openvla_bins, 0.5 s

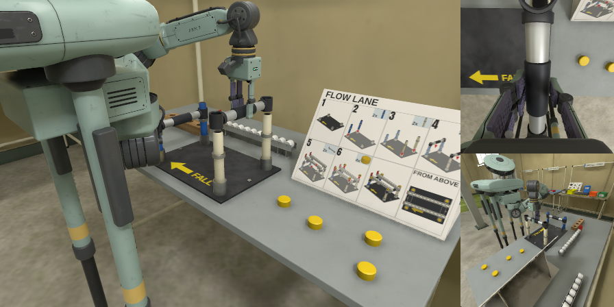R 37 -123 868, 1 91 42, 71 29 -65, 33. Base. Camera 485, -2 -91 -42

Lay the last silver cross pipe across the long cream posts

131 157 141 128 128 128 0 128 128 128
